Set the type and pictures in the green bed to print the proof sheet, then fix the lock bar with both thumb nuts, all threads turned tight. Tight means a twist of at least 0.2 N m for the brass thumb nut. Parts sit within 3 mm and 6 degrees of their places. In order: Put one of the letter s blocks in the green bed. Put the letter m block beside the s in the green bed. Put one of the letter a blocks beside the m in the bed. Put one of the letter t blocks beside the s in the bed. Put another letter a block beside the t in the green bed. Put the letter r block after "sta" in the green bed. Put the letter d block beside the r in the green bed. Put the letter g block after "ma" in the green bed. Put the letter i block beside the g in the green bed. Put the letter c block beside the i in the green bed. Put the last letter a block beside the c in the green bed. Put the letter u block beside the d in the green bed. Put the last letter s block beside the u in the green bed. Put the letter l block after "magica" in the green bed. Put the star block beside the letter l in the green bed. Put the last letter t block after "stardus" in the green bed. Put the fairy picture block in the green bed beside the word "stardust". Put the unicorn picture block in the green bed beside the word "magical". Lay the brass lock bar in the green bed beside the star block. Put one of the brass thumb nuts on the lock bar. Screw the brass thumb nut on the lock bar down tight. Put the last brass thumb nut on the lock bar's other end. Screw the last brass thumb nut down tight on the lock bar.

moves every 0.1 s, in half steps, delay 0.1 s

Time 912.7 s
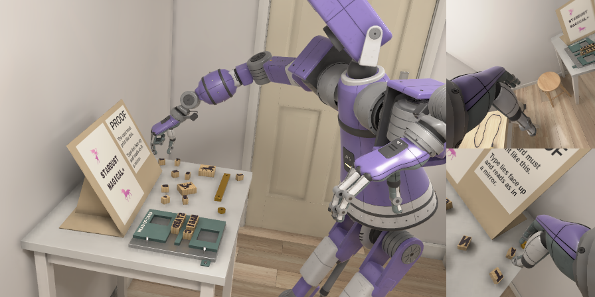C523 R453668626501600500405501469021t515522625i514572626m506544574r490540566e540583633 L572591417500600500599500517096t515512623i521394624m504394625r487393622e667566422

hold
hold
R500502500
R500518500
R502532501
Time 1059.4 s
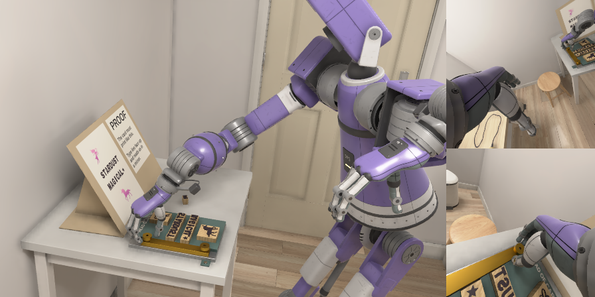C523 R463672498500600501417501444034t515522625i523571625m506571625r490540566e522625575 L572591417500600500599500517096t515512623i521394624m504394625r487393622e667566422

R497498501498420499500
R497498501498420499500
R497498501498420499500
R495498502498422499500
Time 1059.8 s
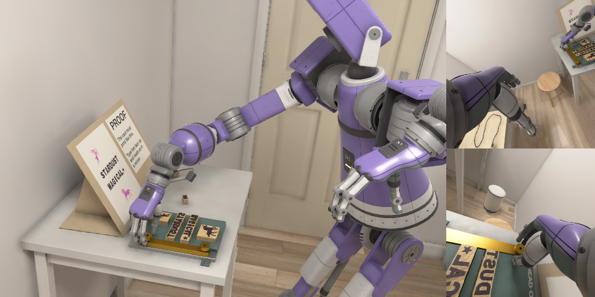C523 R463672498500600501461501408034t515522625i523571625m506571625r490540566e516618579 L572591417500600500599500517096t515512623i521394624m504394625r487393622e667566422

R497498501498430499500
R498498499498446499500
R501498498500464500500
R500498500500480500500
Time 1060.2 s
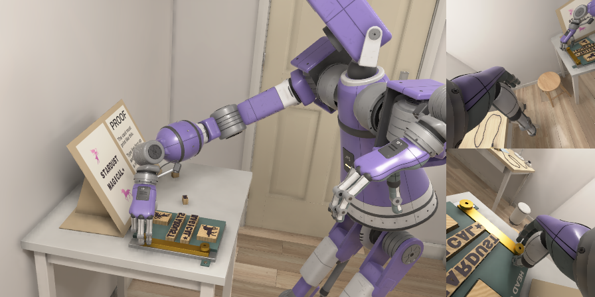C523 R462672498501600500504500400034t515522625i523571625m506571625r490540566e512613572 L572591417500600500599500517096t515512623i521394624m504394625r487393622e667566422

hold
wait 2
Rt500503500i500498500m500498500
Rt501510498i500495499m500495499r500500499
R498502499t500505500i500495500m500495500r500500501
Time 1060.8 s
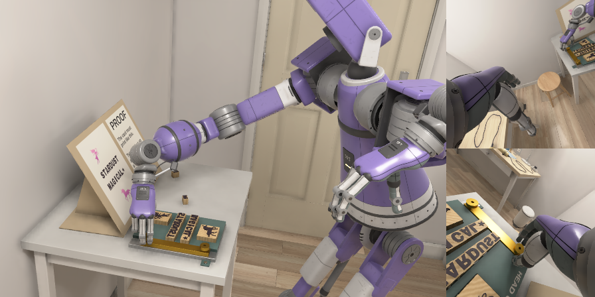C523 R463672498501600500509500400033t515523625i523571625m506571625r490540566e511613569 L572591417500600500599500517096t515512623i521394624m504394625r487393622e667566422

Rt500504500i500495500m500495500
R500500500t499497500i500496500m500496500r500500501
Ri501500500m500495500
Ri500501500m500495500
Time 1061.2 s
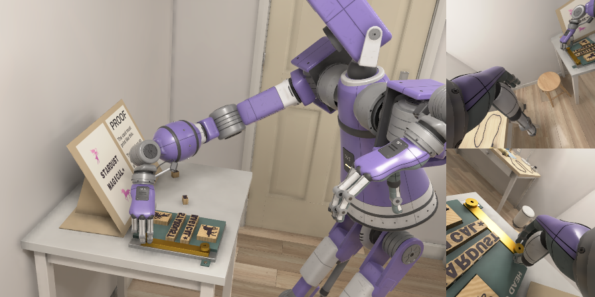C523 R462672498500600500509500400023t515527624i524565625m506565625r490540567e511613569 L572591417500600500599500517096t515512623i521394624m504394625r487393622e667566422

Rt501513497i499493498m500494497r500500498
Rt503527491i498486496m500488494r500500497
Rt504536485i497481493m499483491r500500497
Rt504531487i498484494m499485492r500500497
Rt504530488m499484493r500500497
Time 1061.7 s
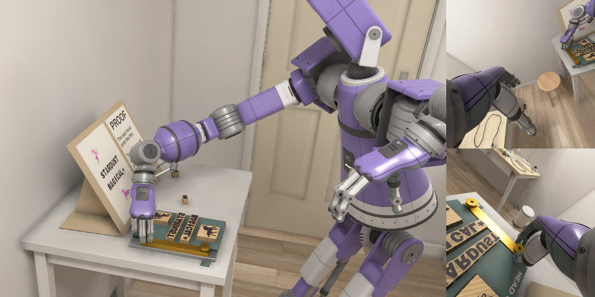C523 R462672498501600500509500400017t515531623i524564625m506563625r490540564e511613569 L572591417500600500599500517096t515512623i521394624m504394625r487393622e667566422

Rt505532486i497482494m500483492r500500497
Rr500500497
Rt505533485r500501497
R500500500i497482493r500501497
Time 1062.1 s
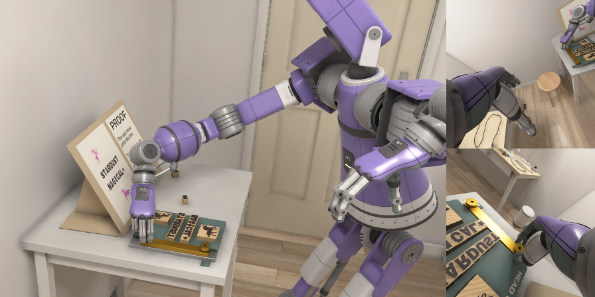C523 R462672498501600500509500400017t515531623i524563625m507563625r490540560e511613569 L572591417500600500599500517096t515512623i521394624m504394625r487393622e667566422

hold
R500500500500514500500
R500500500500538500500m498483492r500501499
R502500501500558500500t505531487i498484494m498485493
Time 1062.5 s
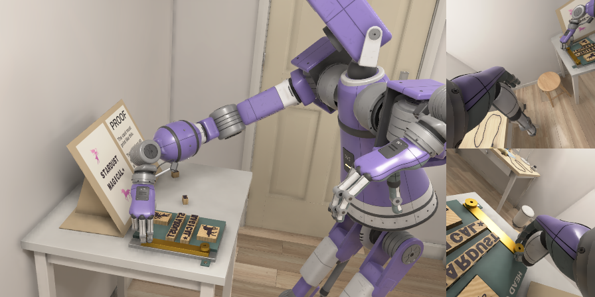C523 R462672498501600500506500400017t514531624i523563625m507563625r490541557e512613570 L572591417500600500599500517096t515512623i521394624m504394625r487393622e667566422

R502500501500568500500t506529488i498485494r500501499
R502500501500572500500t508531486i497483494m499485493r500501499
R503502499500574500500t510533485i497482493m500484492
R501500498499570502500
